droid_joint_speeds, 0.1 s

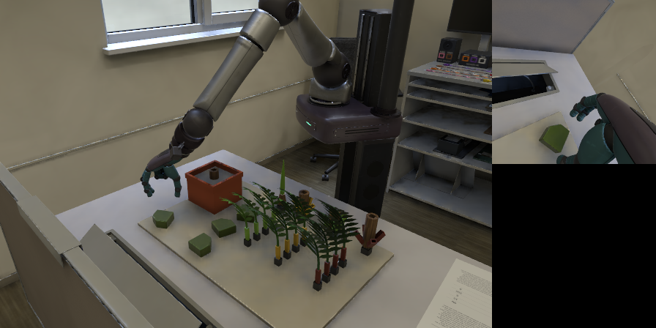R joints -37 54 -14 88 -47 24 93, 615 191 125, -2 -2 -100, 93 -38 -1, 63, tips 15 8 124, 24 86 125, 7 87 125, -10 40 66, -22 39 60. Torso joints 723. Base. Camera 575 1139 673, -18 -88 -45, -98 21 -1

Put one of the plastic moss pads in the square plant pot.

[-0.15, 0.32, -0.35, -0.01, -0.02, -0.37, 0.45, 0.34, 0.000, 0.000, 0.000, 0.000, 0.000, 0.000, 0.000, 0.000, 0.000, 0.000, 0.000, 0.000, 0.000, 0.000, 0.000, 0.000, 0.000, 0.000, 0.00]
